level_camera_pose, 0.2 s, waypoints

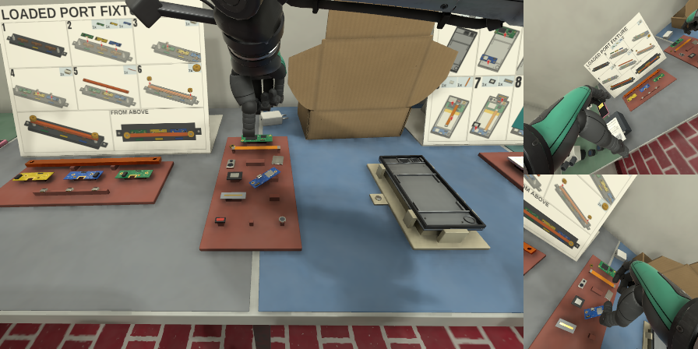R -24 184 352, 0 100 -4, 3 4 100, 25, tips 16 19 107, 16 75 108, 6 44 74, -10 40 66, -21 39 60. L -458 -50 141, 0 100 0, -6 0 -100, 96, tips 15 12 123, 21 -106 124, 4 -106 125, -13 -107 122, -28 -104 102. Base. Head 4 14. Camera 284, -2 63 78, 100 3 0
R494546338500600496503504600025t500500500i500500500m500500500r500500500l500500500 L385487285500600500494500400096t500500500i500500500m500500500r500500500l500500500 B500500500 E500500

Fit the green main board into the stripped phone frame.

R496556359500600498503502600025r500500499
